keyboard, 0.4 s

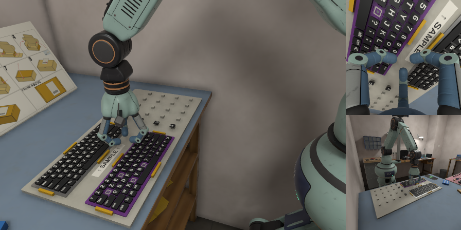R -136 398 528, 0 100 0, -94 0 33, 27, tips 0 -21 133, 18 11 133, -18 10 133. Base. Camera 435, -1 52 85, 100 2 0

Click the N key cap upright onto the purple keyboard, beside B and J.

> a20 r1 w102 x1
